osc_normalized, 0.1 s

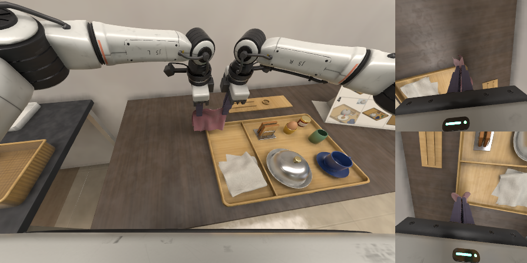R 555 -114 981, 18 5 -98, -98 -10 -18, 3. L 544 -6 985, 18 -1 -98, 98 10 18, 5. Base. Head 0 52. Camera 146 0 1360, 62 0 -78, 0 -100 0

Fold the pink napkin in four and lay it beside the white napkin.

[0.059, -0.044, -0.002, 0.008, -0.047, 0.006, 1.00, 0.054, -0.048, -0.004, 0.001, -0.043, 0.006, 0.98, 0.000, 0.000, 0.000, 0.000, 0.000]
